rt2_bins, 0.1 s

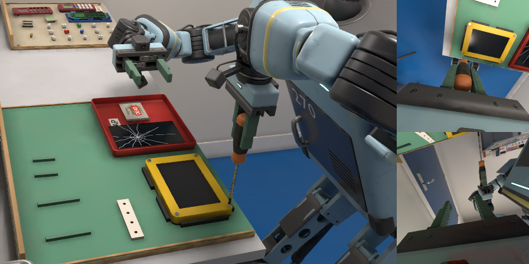R 430 -149 215, -2 100 0, -100 -2 1, 56. L 324 75 198, 0 1 -100, 0 -100 -1, 29. Base. Camera 758 813 708, -36 -78 -52, -93 35 13

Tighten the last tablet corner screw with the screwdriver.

0 128 128 128 128 128 128 125 128 128 128 128 128 90 255 128 128 128
